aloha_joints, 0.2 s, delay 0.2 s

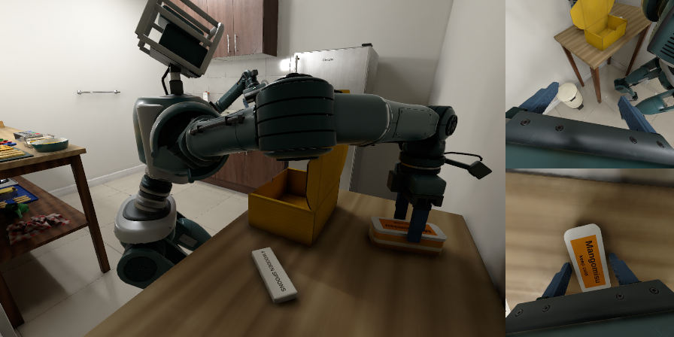R joints -44 112 41 90 -76 84 47, 450 -463 46, 2 -2 -100, -55 -84 1, 69. L joints 70 67 -32 106 -49 90 -60, 388 228 235, 6 -79 -61, -93 18 -32, 110. Torso joints 282. Base. Camera 22 -747 313, 29 90 -33, 95 -31 0
[1.227, 1.172, -0.565, 1.844, -0.862, 1.570, -1.046, 1.00, -0.776, 1.955, 0.711, 1.563, -1.323, 1.459, 0.824, 0.63, 0.282, 0.000, 0.000, 0.000]

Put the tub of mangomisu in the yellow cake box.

[1.227, 1.172, -0.565, 1.844, -0.862, 1.570, -1.046, 1.00, -0.801, 1.950, 0.694, 1.572, -1.333, 1.415, 0.827, 0.63, 0.282, 0.000, 0.000, 0.000]
